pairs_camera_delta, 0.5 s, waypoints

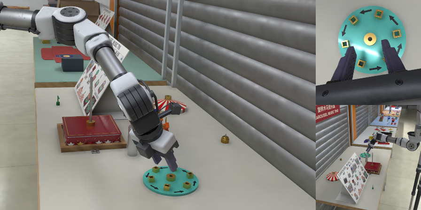R 18 149 973, 30 69 66, 75 26 -61, 44. Base. Camera 509, 7 -95 -31

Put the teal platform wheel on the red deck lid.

position x=+8 y=+2 z=-3 rotation rx=-0.1 ry=+0.4 rz=-0.3 | base forward=+0 left=+0 turn_left=+0.0
